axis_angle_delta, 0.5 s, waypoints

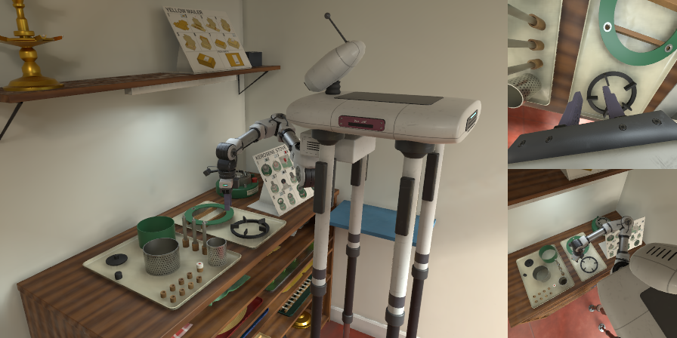R 528 159 999, 1 0 -100, 54 -84 0, 38. Base. Camera -401 1225 1613, 57 -76 -31, -80 -59 -2

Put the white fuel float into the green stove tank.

position: -7.6 17.7 0.4; rotation: 0.00 0.03 1.00 13.3
base: 0.0 0.0 0.0
